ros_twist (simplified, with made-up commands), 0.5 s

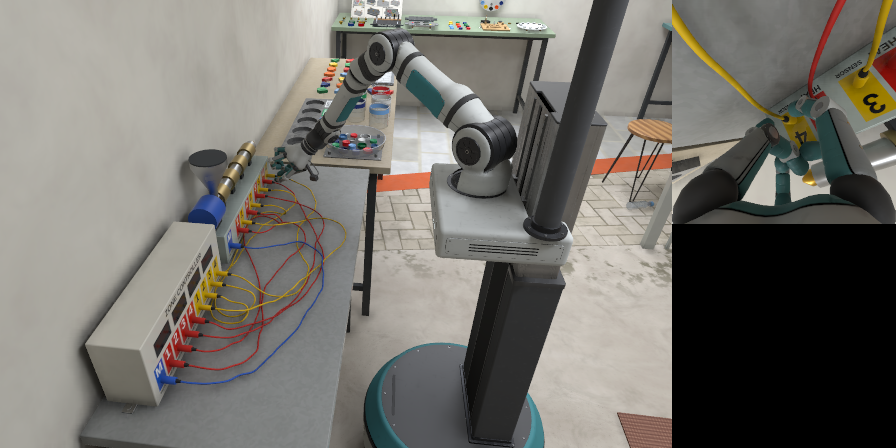R 662 -409 47, 71 -1 -71, 71 -1 71, 37, tips 0 28 100, 20 -5 146, 15 20 106, -17 21 107, -20 -7 147. Base. Camera 290 1096 872, 9 -82 -56, -99 -11 0

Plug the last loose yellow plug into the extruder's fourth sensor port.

twist: {linear: {x: -0.056, y: 0.001, z: 0.049}, angular: {x: 0.00, y: 0.00, z: 0.00}}
gripper: {position: 0.038}
thumb: {thumb_x: 0.000, thumb_y: 0.000, thumb_z: 0.000}
index: {index_x: -0.002, index_y: -0.002, index_z: 0.000}
middle: {middle_x: 0.000, middle_y: 0.000, middle_z: 0.000}
ring: {ring_x: 0.000, ring_y: 0.000, ring_z: 0.000}
little: {little_x: 0.000, little_y: 0.000, little_z: 0.000}
cmd_vel: {linear: {x: 0.000, y: 0.000}, angular: {z: 0.000}}
